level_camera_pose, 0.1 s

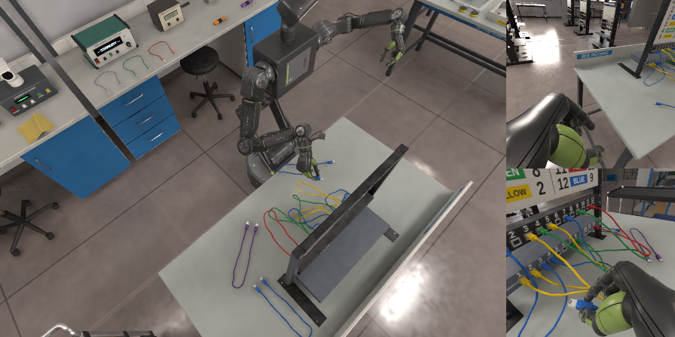R 224 1171 616, 54 78 -33, -52 0 -85, 1, tips 16 36 124, 17 59 125, 7 45 63, -10 43 56, -22 42 51. L 625 1038 1207, -54 77 -34, -54 -1 84, 14, tips 15 -26 124, 15 -67 126, 7 -44 74, -10 -40 66, -21 -39 60. Base. Camera 1322, -5 87 49, 100 6 0
R556793404554578467448500415001t500500500i500500500m500500500r500500500l500500500 L656760552446577466446499584014t500500500i500500500m500500500r500500500l500500500 B500500500

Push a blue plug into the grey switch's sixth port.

R548791395549578461438499422000t503516494i502483494m500500501r500499500
